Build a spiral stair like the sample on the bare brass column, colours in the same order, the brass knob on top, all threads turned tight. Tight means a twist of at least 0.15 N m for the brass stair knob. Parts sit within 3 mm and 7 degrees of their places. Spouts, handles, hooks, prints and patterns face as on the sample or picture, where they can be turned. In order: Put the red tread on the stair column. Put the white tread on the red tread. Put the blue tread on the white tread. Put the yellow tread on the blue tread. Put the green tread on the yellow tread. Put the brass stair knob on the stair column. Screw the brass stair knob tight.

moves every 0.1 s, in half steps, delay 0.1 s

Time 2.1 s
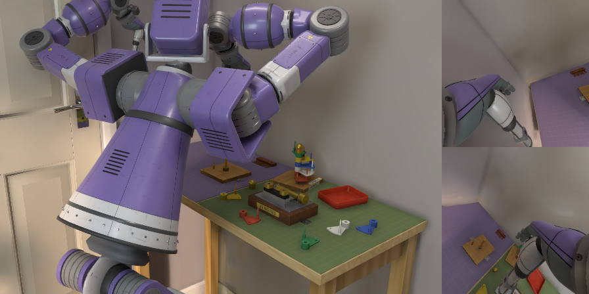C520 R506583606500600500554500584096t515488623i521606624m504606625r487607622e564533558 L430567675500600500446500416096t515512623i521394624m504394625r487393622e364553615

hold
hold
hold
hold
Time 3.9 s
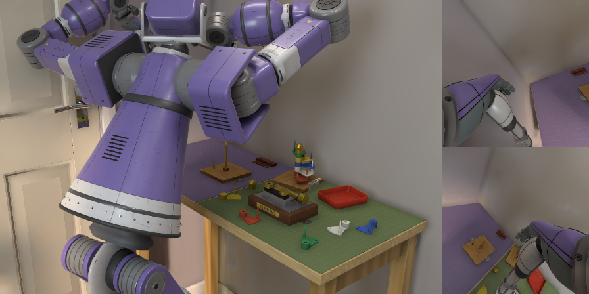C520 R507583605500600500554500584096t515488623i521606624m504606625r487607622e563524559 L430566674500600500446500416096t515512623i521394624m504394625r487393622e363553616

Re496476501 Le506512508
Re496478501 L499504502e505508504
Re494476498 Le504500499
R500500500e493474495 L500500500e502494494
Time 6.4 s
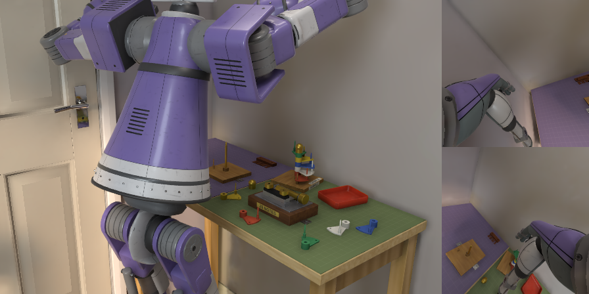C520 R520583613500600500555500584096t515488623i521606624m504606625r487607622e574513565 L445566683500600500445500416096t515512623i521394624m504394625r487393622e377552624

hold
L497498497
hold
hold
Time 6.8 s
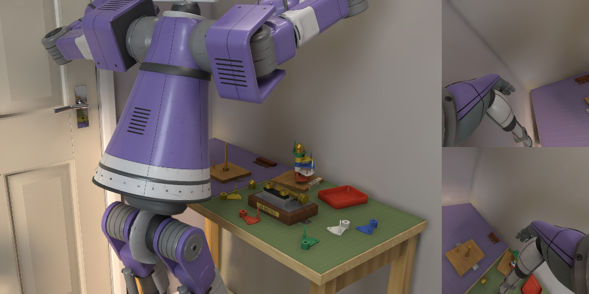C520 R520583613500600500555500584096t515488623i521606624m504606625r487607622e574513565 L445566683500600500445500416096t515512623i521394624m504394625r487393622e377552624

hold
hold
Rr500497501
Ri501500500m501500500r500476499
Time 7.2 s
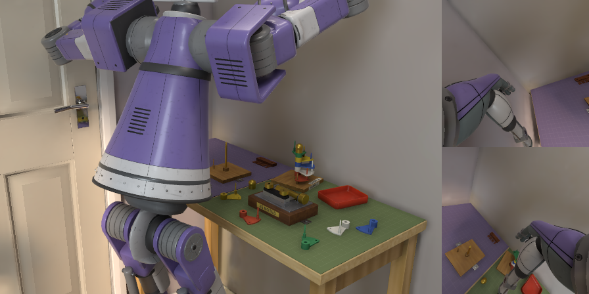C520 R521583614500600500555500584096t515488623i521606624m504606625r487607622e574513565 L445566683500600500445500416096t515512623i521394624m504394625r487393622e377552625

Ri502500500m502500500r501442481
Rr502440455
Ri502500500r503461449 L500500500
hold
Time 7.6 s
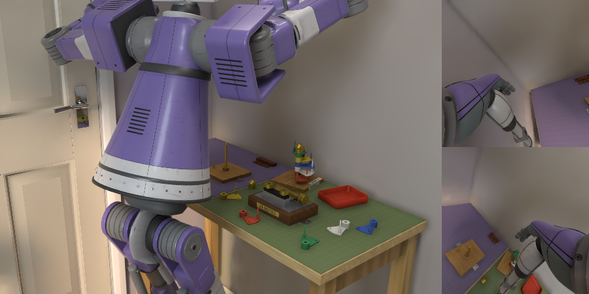C520 R521583614500600500555500584096t515488623i523605624m506606625r489541582e574513565 L445566683500600500445500416096t515512623i521394624m504394625r487393622e377552625

Rr501499488
Rr500500495
R501502498500502500500t500504501i500493501m500496500r500501496
R499508491502510501500t500509501i500488501m500491500
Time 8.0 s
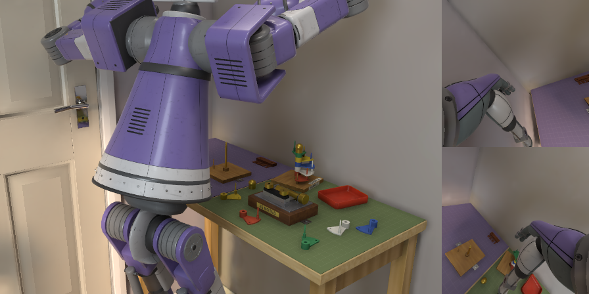C520 R521583614500600500555500584096t515488623i524605624m506606625r490540568e574513565 L445566683500600500445500416096t515512623i521394624m504394625r487393622e377552624

R498518482501520503500t500511501i500486501m500488500
R497532467502536505500t500513500i500488500m500488500
R495546454506552506500t500512500i500489500m500488500
R494554447509562505500t500513500i500489500m500488500e464530553
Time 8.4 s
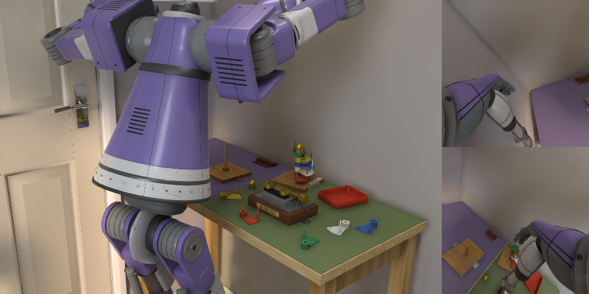C520 R520589608497600502571500570073t515502624i524588626m506592625r490540566e571517570 L445566683500600500445500416096t515512623i521394624m504394625r487393622e377552624

R491558442509566505500t500514500i500489500m501488500e450520556
R492558440509566505500t500512500i500489500m501488500e449534554
R492558440509568503500t500510500i500495500m500489500e454548551
R494558440510570501500t500502500i500496500m500495500e448546549
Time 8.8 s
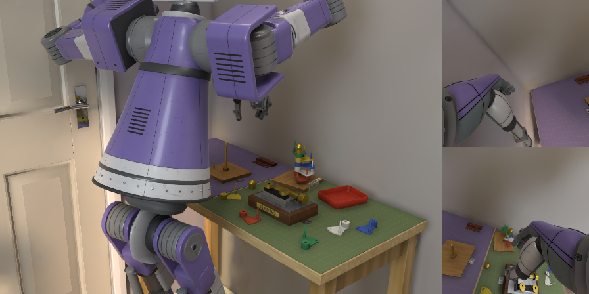C520 R518603594497599512598500522041t515518624i524574626m507576625r490540566e561525582 L445567683500600500445500416096t515512623i521394624m504394625r487393622e377552625

R492558440511570500500t500502500i500498500m500496500e451552542
R489558441511568500500m500499500
R491558442511568498500t500508499i499495499m500495499r500500499
R491560442510568497500t500502500i500499500m500499500r500500501
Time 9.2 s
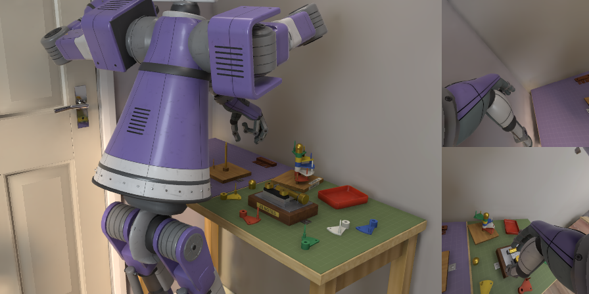C520 R517614583505598519597500476037t515520624i524572626m506572625r490540566e552539589 L445566683500600500445500416096t515512623i521394624m504394625r487393622e377552624

R491558443510568495500r500500501e494594498
R489560443510568495500i500502500r500500501
R489560443508568494500i500501500m500501500
R491560448507568492500
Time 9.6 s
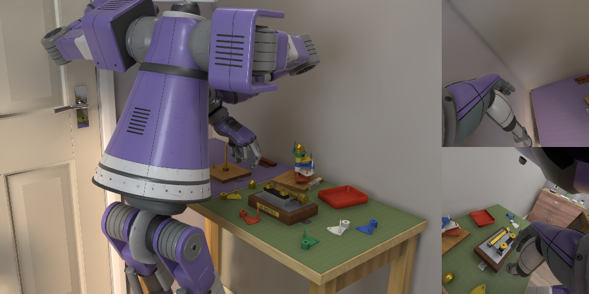C520 R515627570519596521573500432034t515522624i524571625m506571625r490540566e551558588 L445566683500600500445500416096t515512623i521394624m504394625r487393622e377552625

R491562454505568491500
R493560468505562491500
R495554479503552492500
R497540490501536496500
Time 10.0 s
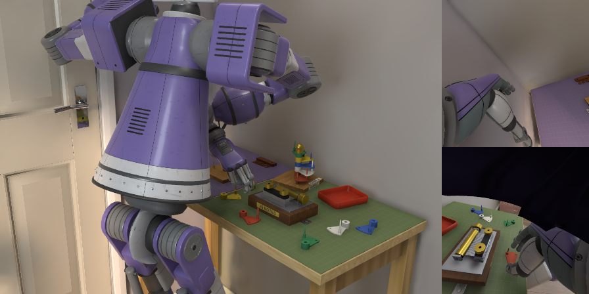C520 R514642560535593510529500404035t515522624i524572625m506572625r490540566e553571582 L445566683500600500445500416096t515512623i521394624m504394625r487393622e377552625

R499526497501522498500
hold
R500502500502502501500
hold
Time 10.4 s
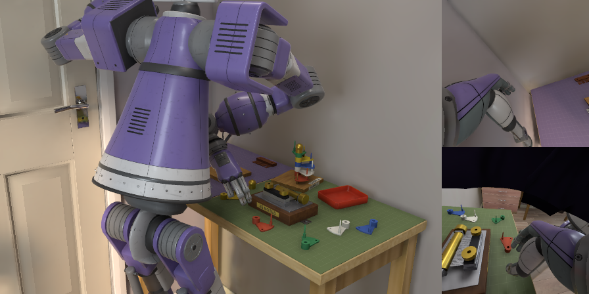C520 R514645560537593507519500402035t515522624i524572625m506572625r490540566e554573580 L445566683500600500445500416096t515512623i521394624m504394625r487393622e377552625

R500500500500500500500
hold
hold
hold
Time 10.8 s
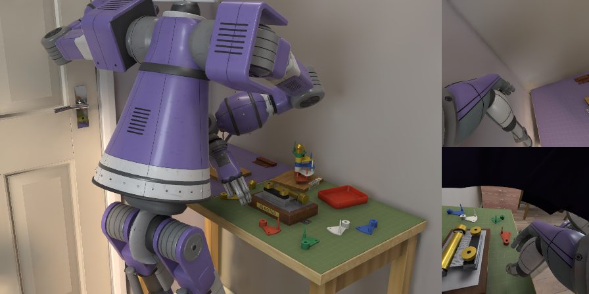C520 R514645560537593507519500402035t515522624i524572625m506572625r490540566e554573580 L445566683500600500445500416096t515512623i521394624m504394625r487393622e377552625

R506500494500502500500
R514500486500506500500
R527500472500512500500e540512465
R538502460500516500500e555516447
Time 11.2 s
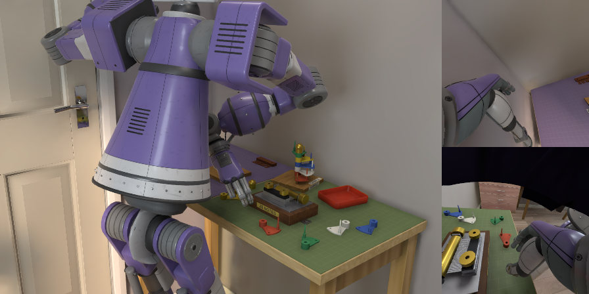C520 R518645555537593505512500401035t515522624i524572625m506572625r490540566e559574577 L445566683500600500445500416096t515512623i521394624m504394625r487393622e377552625

R543512452500518500500e556510444
R542526455500518500500
R528540470
R510546489500504500500
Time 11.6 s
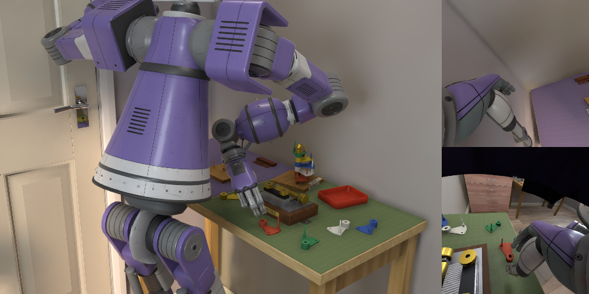C520 R525650547537593501503500400035t515522624i524572625m506572625r490540566e568576566 L445566683500600500445500416096t515512623i521394624m504394625r487393622e377552624

R501538498
R498524499
R500512500
hold
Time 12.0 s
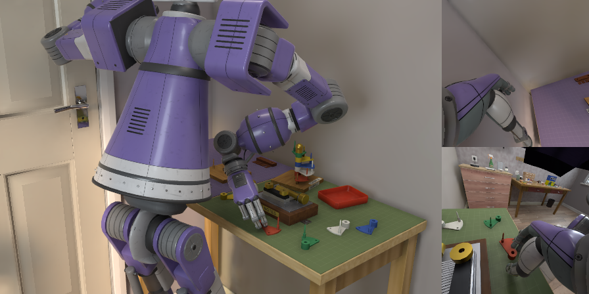C520 R525656547538593501502500400035t515522624i524572625m507571625r490540566e567579565 L445566683500600500445500416096t515512623i521394624m504394625r487393622e377552624

hold
R501502503500500500500t500503500i500497500m500498501
Rt500505500i500495500m500496501
Rt500505500i500495500
Rt500504500i500495500m500495500
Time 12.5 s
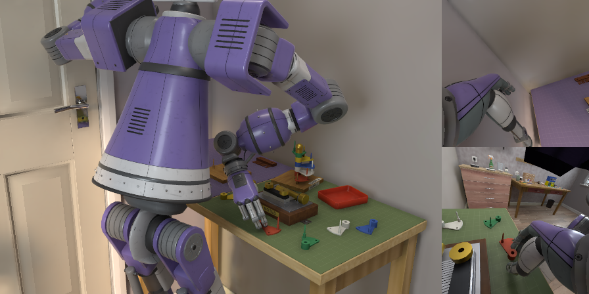C520 R525656547537593500502499400027t515526624i524567625m507570626r490540566e567579565 L445566683500600500445500416096t515512623i521394624m504394625r487393622e377552624

Rt500504500i500495500m499494500
Rt500504500i500495500
Rt500504500i500495500m499494500
Rt500504500i500494500
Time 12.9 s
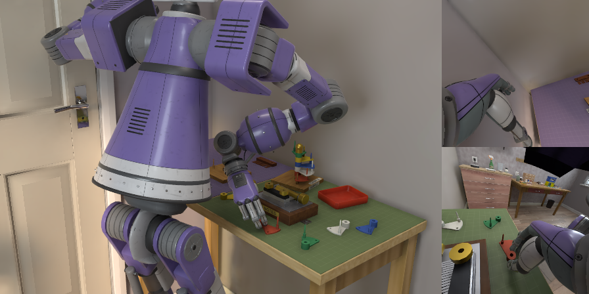C520 R525656547537593500502499400020t515530625i524562626m507567626r490540566e567579565 L445566683500600500445500416096t515512623i521394624m504394625r487393622e377552624

Rt500499500i500499500m500494500
Rm500494499
Rm500494499
Rm500494500
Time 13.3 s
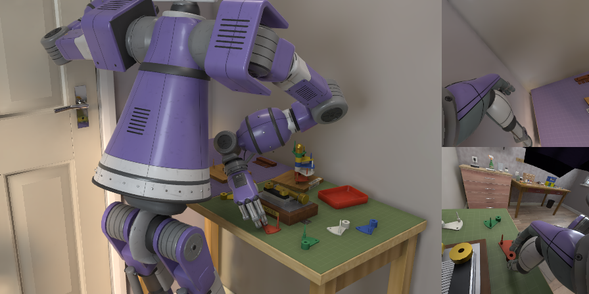C520 R525656547537593500502499400018t515529625i524562626m507562625r490540566e567579565 L445566683500600500445500416096t515512623i521394624m504394625r487393622e377552624

Rm500495500
Rm499495500
Rm499494500
Rm499494500
hold
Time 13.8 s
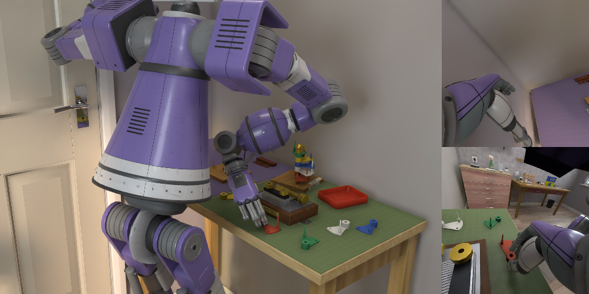C520 R525656547537593500502499400017t515528625i524562626m507559626r490540566e567579565 L445566683500600500445500416096t515512623i521394624m504394625r487393622e377552624

R501504504m500493499
Rm500493499
Rt500502499i500498499m500498499
Rt500506499i500496499m499499499r500500498
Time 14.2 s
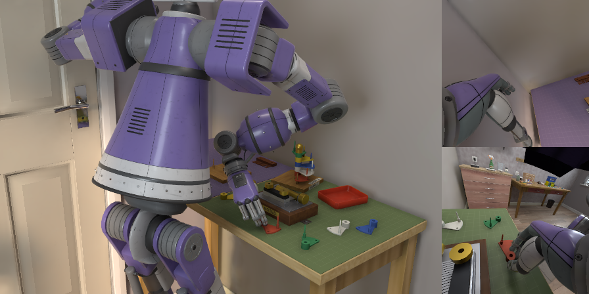C520 R525656547537593500502500400014t515529624i524561625m507554625r490540566e567579565 L445566683500600500445500416096t515512623i521394624m504394625r487393622e377552624

Rr500500497
hold
R499492502i499496499r500500497
R499476504t501504499
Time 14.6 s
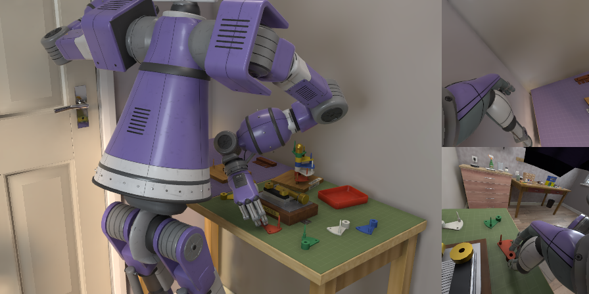C520 R525656547537593501502500400012t514531624i524561626m506554625r490540563e567579565 L445566683500600500445500416096t515512623i521394624m504394625r487393622e377552624

R499452508500504500500i499495499m500499500r500501498
R496434518500512500500
R488432547500532500500
R481434576498550499500
